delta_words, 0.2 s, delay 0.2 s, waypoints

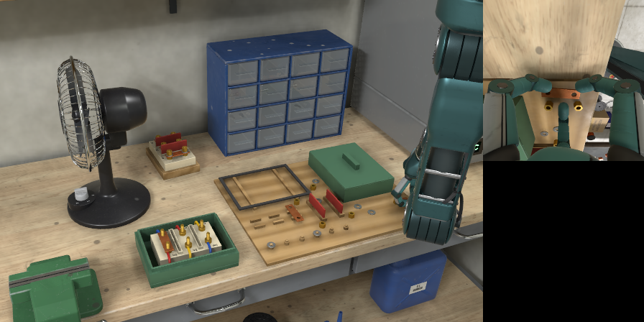R 463 816 1117, 0 100 0, -14 0 -99, 41, tips 0 -29 136, 25 14 136, -25 14 136. Base. Camera 833, 1 53 85, 100 -2 0

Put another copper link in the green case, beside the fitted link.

R down 9 tipaway 0 close 1t500500500i500500500m500500500 B500500500
